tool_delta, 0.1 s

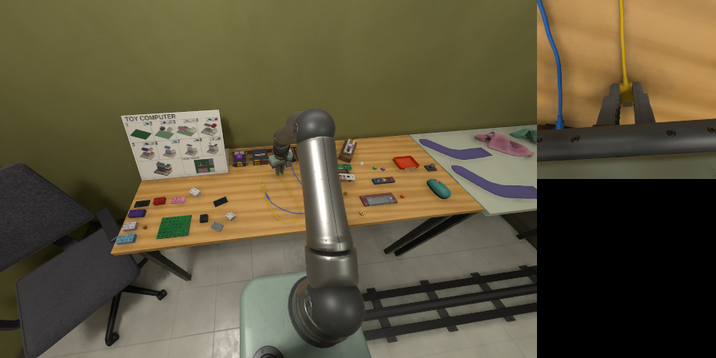R 59 714 644, -1 100 0, -91 0 -42, 14. Base. Head -6 50. Camera 729, 0 77 64, 100 0 0

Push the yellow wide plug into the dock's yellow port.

R497507478500500504486 B500500500
